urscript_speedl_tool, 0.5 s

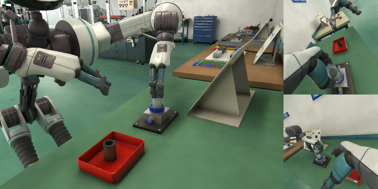R -172 192 572, 21 69 69, 96 0 -29, 119, tips 22 -14 152, 30 130 154, 6 130 154. L 53 268 721, 0 100 0, 13 0 99, 46, tips 19 -25 153, 33 -92 155, 9 -90 155. Camera 393, -1 37 93, 100 2 0

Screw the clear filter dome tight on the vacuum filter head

speedl(in_tool([0.000, 0.000, 0.000, 0.00, 0.00, 0.00]), a=5) # right
rq_move(0) # right
set_thumb([0.000, 0.000, 0.000]) # right
set_index([0.000, 0.000, 0.000]) # right
set_middle([0.000, 0.000, 0.000]) # right
speedl(in_tool([-0.001, -0.002, 0.000, -0.02, -0.01, 1.43]), a=5) # left
rq_move(187) # left
set_thumb([-0.002, 0.010, 0.002]) # left
set_index([0.001, -0.006, 0.001]) # left
set_middle([0.000, -0.004, 0.002]) # left
